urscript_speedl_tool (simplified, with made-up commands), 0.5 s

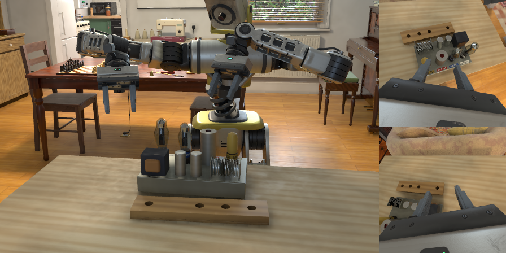R -186 285 1048, 13 67 -73, -98 0 -18, 57. L 88 286 1193, -38 76 -52, -80 1 60, 57. Camera 1355, 0 31 95, 100 1 0

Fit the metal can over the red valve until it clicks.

right: speedl(in_tool([0.000, 0.000, 0.000, 0.00, 0.00, 0.00]), a=5)
right: rq_move(124)
left: speedl(in_tool([0.001, 0.000, -0.006, 0.00, 0.00, 0.00]), a=5)
left: rq_move(123)
